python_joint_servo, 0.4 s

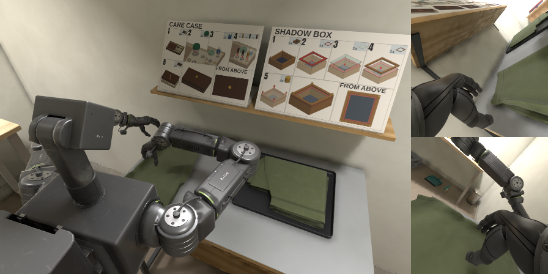R joints 88 26 -85 115 76 -57 26, 417 78 120, -2 5 -100, 38 92 4, 49, tips 12 9 104, 18 70 105, 3 70 105, -11 70 102, -23 73 92. L joints 71 51 -72 80 117 -38 -47, 638 184 96, 27 -34 -90, -52 74 -43, 49, tips 12 -9 105, 18 -70 105, 3 -70 105, -11 -70 102, -23 -72 92. Torso joints 617. Base. Camera -197 -379 782, 76 26 -60, 30 -95 -3
right.servo_j([1.541, 0.447, -1.489, 2.008, 1.321, -0.995, 0.456])
right.gripper.move(0.049)
right.move_thumb(0.012, 0.009, 0.104)
right.move_index(0.018, 0.070, 0.105)
right.move_middle(0.003, 0.070, 0.105)
right.move_ring(-0.011, 0.070, 0.102)
right.move_little(-0.023, 0.073, 0.092)
left.servo_j([1.238, 0.888, -1.253, 1.402, 2.051, -0.660, -0.828])
left.gripper.move(0.049)
left.move_thumb(0.012, -0.009, 0.105)
left.move_index(0.018, -0.070, 0.105)
left.move_middle(0.003, -0.070, 0.105)
left.move_ring(-0.011, -0.070, 0.102)
left.move_little(-0.023, -0.072, 0.092)
torso.move(0.617)
base.move(0.000, 0.000, 0.000)

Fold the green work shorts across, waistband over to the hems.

right.servo_j([1.506, 0.586, -1.498, 1.984, 1.254, -0.956, 0.548])
right.gripper.move(0.050)
right.move_thumb(0.012, 0.008, 0.104)
right.move_index(0.018, 0.071, 0.105)
left.servo_j([1.327, 0.855, -1.379, 1.405, 1.920, -0.606, -0.449])
left.gripper.move(0.050)
left.move_ring(-0.011, -0.071, 0.102)
left.move_little(-0.023, -0.073, 0.092)
